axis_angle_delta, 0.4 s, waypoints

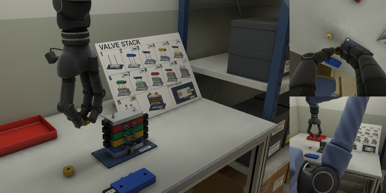R 657 -24 144, 0 0 -100, 28 -96 0, 14, tips 0 -19 176, 15 17 178, -15 18 178. Base. Camera 152 331 427, 61 -71 -36, -76 -65 0

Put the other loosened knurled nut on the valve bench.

position: 1.1 4.7 -2.8; rotation: 0.01 0.00 -1.00 41.4; gripper: 0.0; thumb: 0.0 1.8 -0.8; index: 0.0 -1.5 -0.6; middle: 0.0 -1.5 -0.5
base: 0.0 0.0 0.0
